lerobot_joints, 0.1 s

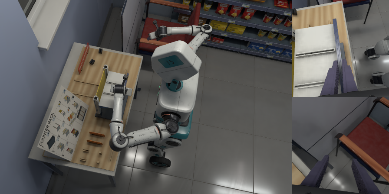R joints 93 120 -99 133 -124 76 73, 283 -572 153, 29 -41 -87, -81 -59 0, 60. L joints 109 36 -95 117 -70 63 -10, 377 1 263, 3 -44 -90, -100 -1 -3, 10. Torso joints 385. Base. Camera 176 748 1792, 3 -43 -90, -98 -20 7
{"right_j1.pos": 92.5, "right_j2.pos": 120.0, "right_j3.pos": -98.8, "right_j4.pos": 133.5, "right_j5.pos": -124.1, "right_j6.pos": 75.7, "right_j7.pos": 72.5, "right_grip.pos": 47, "left_j1.pos": 109.3, "left_j2.pos": 35.9, "left_j3.pos": -94.6, "left_j4.pos": 116.7, "left_j5.pos": -70.1, "left_j6.pos": 63.0, "left_j7.pos": -10.2, "left_grip.pos": 8, "t1.pos": 384.5, "forward.pos": 0.0, "left.pos": 0.0, "turn_left.pos": 0.0}

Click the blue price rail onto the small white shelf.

{"right_j1.pos": 92.5, "right_j2.pos": 120.0, "right_j3.pos": -98.8, "right_j4.pos": 133.5, "right_j5.pos": -124.1, "right_j6.pos": 75.7, "right_j7.pos": 72.5, "right_grip.pos": 47, "left_j1.pos": 108.7, "left_j2.pos": 35.9, "left_j3.pos": -95.1, "left_j4.pos": 117.1, "left_j5.pos": -71.0, "left_j6.pos": 62.4, "left_j7.pos": -10.1, "left_grip.pos": 0, "t1.pos": 384.5, "forward.pos": 0.1, "left.pos": 0.0, "turn_left.pos": 0.0}
